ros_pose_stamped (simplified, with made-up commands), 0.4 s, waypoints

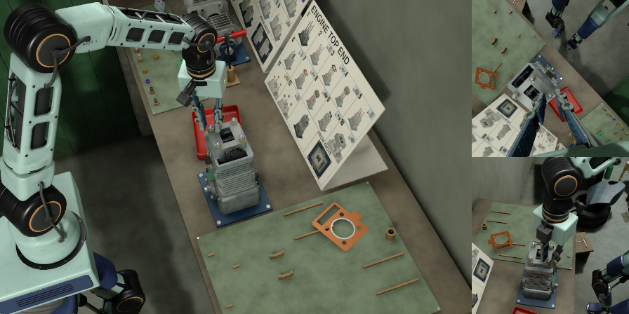R 441 173 255, 1 0 -100, -87 49 -1, 23. Base. Camera 258 -830 1469, 14 58 -80, 95 -31 -7
pose: {position: {x: 0.4411, y: 0.1733, z: 0.2549}, orientation: {x: -0.505, y: 0.863, z: -0.002, w: 0.002}}
gripper: {position: 0.0235}
base: {forward: 0.0000, left: 0.0000, turn_left: 0.000}

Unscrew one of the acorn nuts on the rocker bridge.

pose: {position: {x: 0.4412, y: 0.1728, z: 0.2515}, orientation: {x: -0.508, y: 0.862, z: -0.002, w: 0.002}}
gripper: {position: 0.0000}
base: {forward: 0.0006, left: -0.0002, turn_left: 0.000}
